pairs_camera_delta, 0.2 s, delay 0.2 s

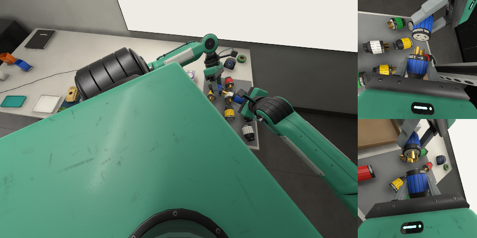R 279 -97 606, -8 -35 93, 35 -89 -30, 49. L 192 -137 637, 33 85 42, -54 53 -66, 49. Camera 694, 0 -41 -91

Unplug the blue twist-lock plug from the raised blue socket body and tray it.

R: position x=+8 y=-5 z=+10 rotation rx=-0.9 ry=-0.8 rz=+5.3 grip=-10 | L: position x=-13 y=-5 z=+1 rotation rx=+0.5 ry=+0.4 rz=+0.4 grip=-10
